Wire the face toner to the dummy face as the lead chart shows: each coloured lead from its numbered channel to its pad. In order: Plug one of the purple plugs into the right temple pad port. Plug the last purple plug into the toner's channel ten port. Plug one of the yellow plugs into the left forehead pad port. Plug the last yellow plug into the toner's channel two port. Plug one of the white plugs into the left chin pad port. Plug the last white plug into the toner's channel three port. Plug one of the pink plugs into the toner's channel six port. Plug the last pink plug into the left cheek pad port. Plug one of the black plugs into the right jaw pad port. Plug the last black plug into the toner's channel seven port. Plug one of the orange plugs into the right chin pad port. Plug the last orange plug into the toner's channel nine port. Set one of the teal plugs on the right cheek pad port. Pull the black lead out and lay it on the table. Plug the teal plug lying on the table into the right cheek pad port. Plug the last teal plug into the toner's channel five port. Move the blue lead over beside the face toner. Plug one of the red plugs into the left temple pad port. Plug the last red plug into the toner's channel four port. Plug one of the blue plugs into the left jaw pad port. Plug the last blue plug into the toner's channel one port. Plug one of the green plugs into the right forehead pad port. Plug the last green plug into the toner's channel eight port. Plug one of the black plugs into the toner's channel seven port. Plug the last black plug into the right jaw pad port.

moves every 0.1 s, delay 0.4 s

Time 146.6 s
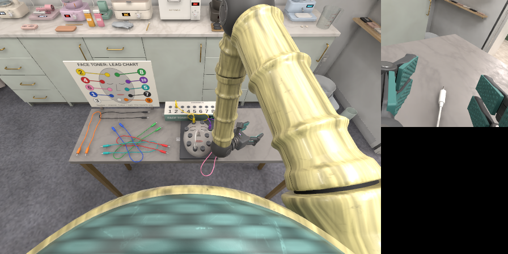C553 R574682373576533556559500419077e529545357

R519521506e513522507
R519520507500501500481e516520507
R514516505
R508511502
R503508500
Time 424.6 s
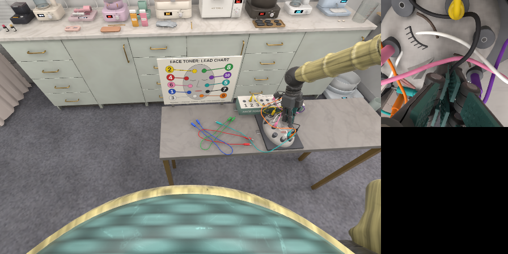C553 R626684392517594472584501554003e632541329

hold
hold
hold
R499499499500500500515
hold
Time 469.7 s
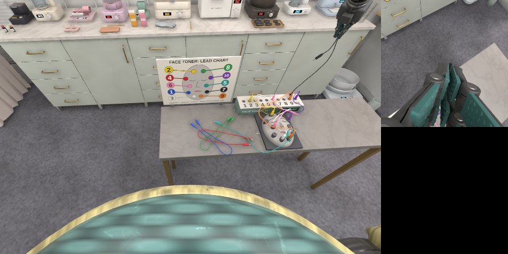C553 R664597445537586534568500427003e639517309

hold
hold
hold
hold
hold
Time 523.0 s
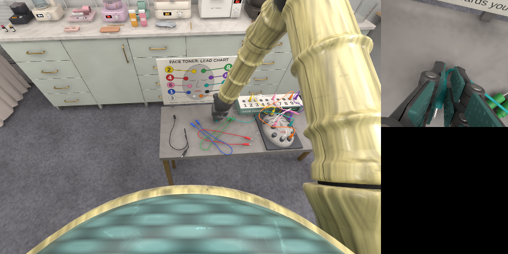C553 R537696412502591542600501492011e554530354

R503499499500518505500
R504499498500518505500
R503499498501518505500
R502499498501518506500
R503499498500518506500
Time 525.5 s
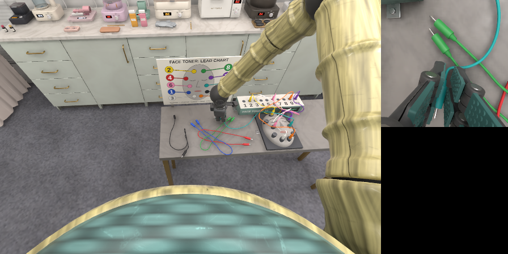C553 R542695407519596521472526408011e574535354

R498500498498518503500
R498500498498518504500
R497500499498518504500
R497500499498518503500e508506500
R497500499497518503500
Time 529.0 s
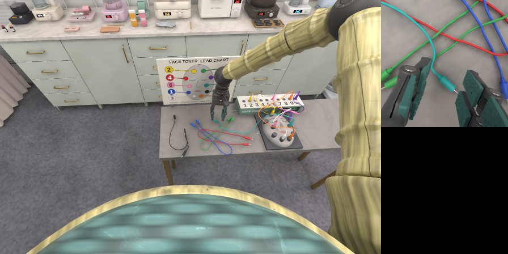C553 R537689405499598483400500509044e590545353

R501470500498509508500
R501472500496512511500
R501478500495513512500
R500481501494513513500e538512486
R500483501494513513500
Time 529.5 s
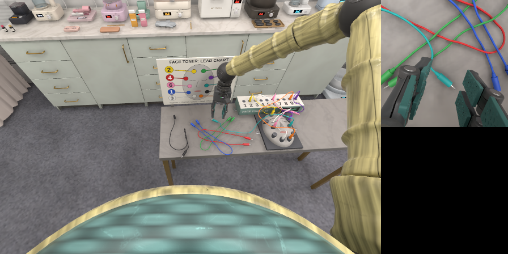C553 R537682405493598482401495514044e594542351

R501483501495513513500
R501483500495513513500
R501483500495513513500
R501484500495513513500
R501484500495513513500
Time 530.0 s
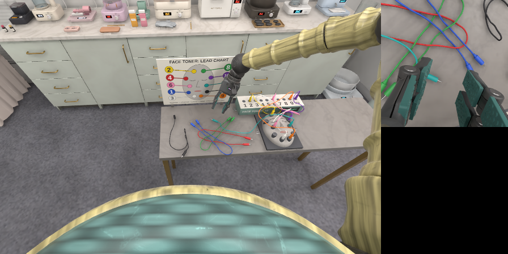C553 R537671406466592479411476538044e612544343

R502484499495513513500
R502484499495513513500
R502484499496513513500e529518480
R503485498496513513500e529520479
R504488496495512512500
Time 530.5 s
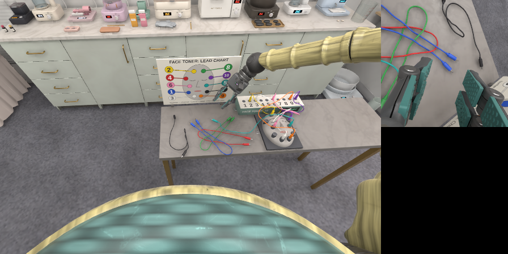C553 R538662406441579483431461561044e629550334

R504492495494512512500
R503502494493512511500
R503510496493513510500
R502515497492514510500
R502515497492514510500
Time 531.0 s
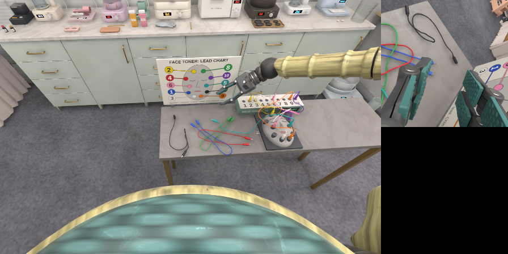C553 R540654404420560495461454580044e645561322

R502515498492514509500
R501515498492514509500
R501516499492514508500
R501517499492515508500
R501517499492515508500
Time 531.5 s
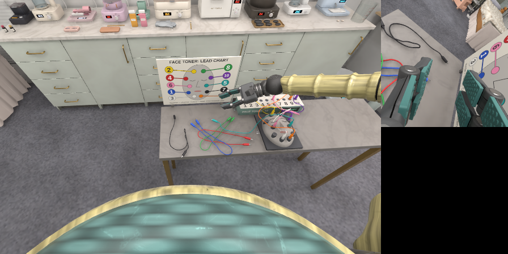C553 R541661402411544509491462592044e653574314

R501517499492515507500
R501517499492516506500
R500518499491516506500
R499521499491515505500
R499524500491515504500
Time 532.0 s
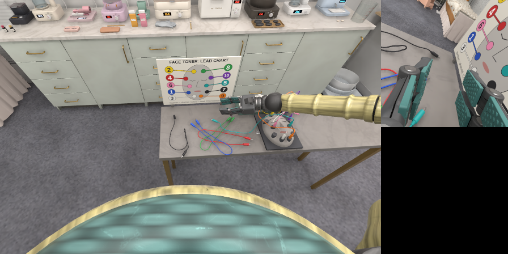C553 R542670402410534526518476595044e657584309

R499528500492513503500
R498530500494509502500
R495526502497505501500e495529496
R494519503499503501500
R496510501
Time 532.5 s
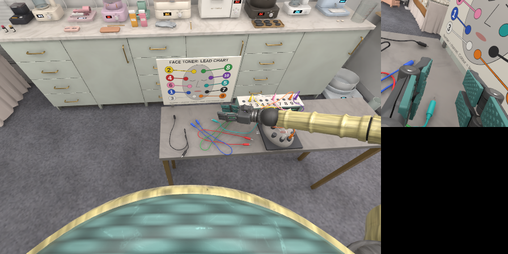C553 R542683402418532546548496588044e660602301

R498502500
hold
hold
hold
hold
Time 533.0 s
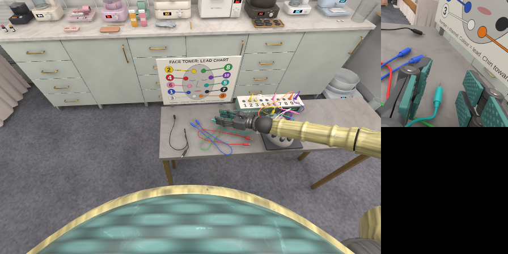C553 R540691403419532550552500585044e658611300

R495506503500500500482
R491513505
R491514505
R495511504
R498506501
R499502500500500500500
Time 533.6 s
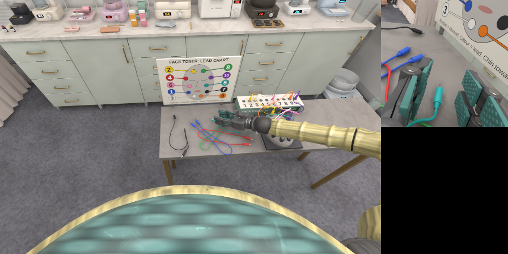C553 R539693404419532550552500585034e657612301

hold
hold
R500499500500500500485
hold
hold
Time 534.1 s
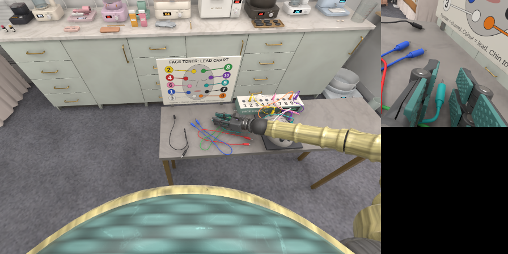C553 R537697405419532549552500585026e654616303

hold
R499501500
R499503500
R500506500
hold
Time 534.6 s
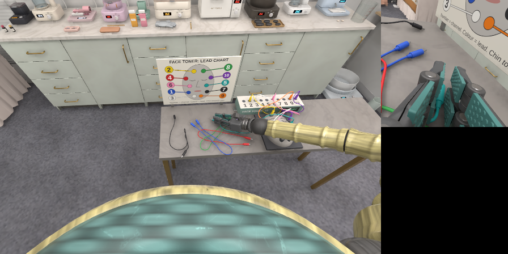C553 R537697405419532549552500585012e654616303

R499503500
R499503500500500499494
R499503500500500500494
R499503500499500500494
hold
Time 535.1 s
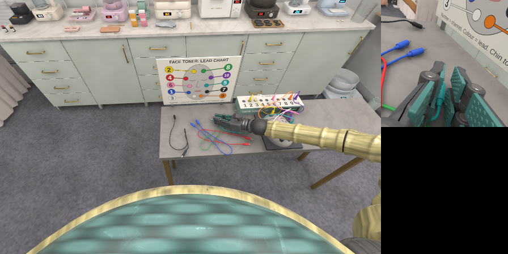C553 R537698406419532549552500585012e654617303

hold
hold
R502490498
R506476497
R511461500500503500500
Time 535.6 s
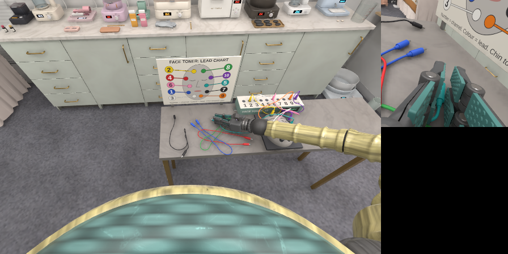C553 R537698406419532549552500585011e654616303

R515454501500505500500
R521452505500508500500
R525453509500511500500
R529456510500512500500
R530459511500512499500
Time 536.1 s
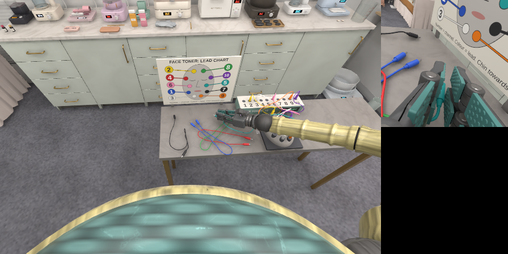C553 R542683405422533553556500583011e660607298

R525468510498510497500
R518477509495508495500
R515481509494507494500e503472503
R513483508493506494500e501473505
R512486507492505493500e500474506
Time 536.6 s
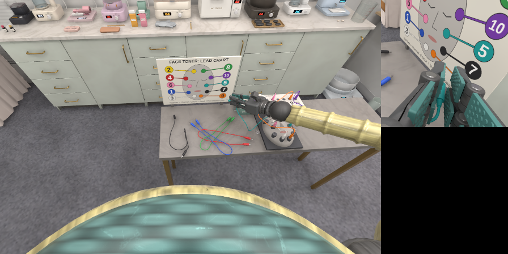C553 R557661410435535567572500570011e668599287

R511488507491504492500e498476508
R511488509489504491500e496476511
R513486510487505490500
R515485511485505489500
R516485512485504488500
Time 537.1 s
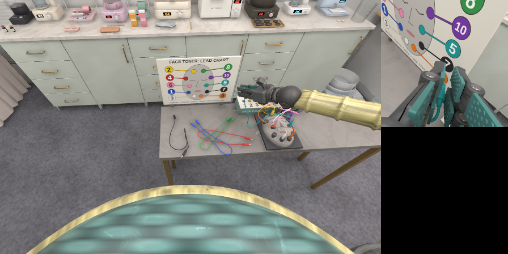C553 R565653414447551568579500561011e669585289

R517487512484503488500
R517488513484502489500
R518490513484501489500e485487523
R519491513484500489500
R519493513484500489500
